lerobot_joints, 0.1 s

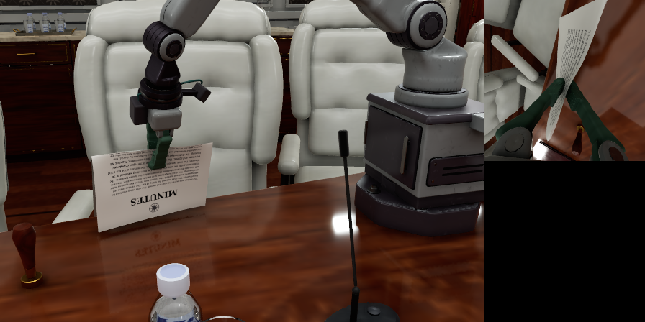R joints -3 53 88 -32 39 15, 495 -48 132, 9 -33 -94, -20 92 -34, 2. Camera 537 728 399, -23 -91 -34, -97 24 0
{"j1.pos": -2.9, "j2.pos": 53.4, "j3.pos": 87.7, "j4.pos": -32.0, "j5.pos": 39.1, "j6.pos": 15.4, "grip.pos": 2}

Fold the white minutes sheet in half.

{"j1.pos": -4.9, "j2.pos": 54.3, "j3.pos": 88.1, "j4.pos": -36.5, "j5.pos": 39.7, "j6.pos": 21.0, "grip.pos": 0}
